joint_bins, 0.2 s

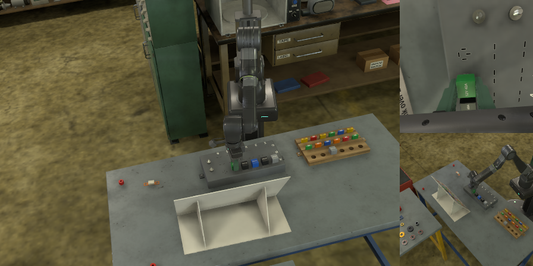R joints 5 48 73 0 59 71, 626 -110 77, 0 0 -100, -97 -24 0, 27. Torso joints 501. Base. Camera 1976 -102 1406, -76 -8 -64, -2 100 -9

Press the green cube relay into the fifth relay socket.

128 129 128 128 127 128 0 128 128 128 128
